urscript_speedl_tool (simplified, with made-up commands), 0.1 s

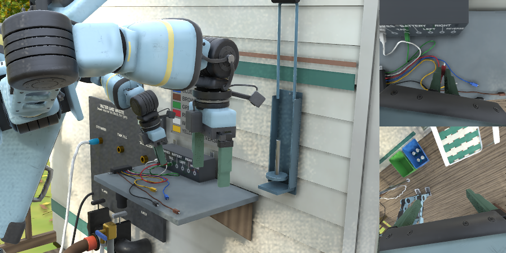R 42 283 884, 0 100 0, 36 0 -93, 110. L -88 481 1605, 26 96 13, 41 1 -91, 10. Base. Camera 568, 0 22 98, 100 -1 0

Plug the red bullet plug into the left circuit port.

right: speedl(in_tool([0.000, 0.000, 0.000, 0.00, 0.00, 0.00]), a=5)
right: rq_move(0)
left: speedl(in_tool([0.127, -0.107, 0.155, 0.27, 0.04, -0.80]), a=5)
left: rq_move(255)
set_base([0.000, 0.000, 0.00])
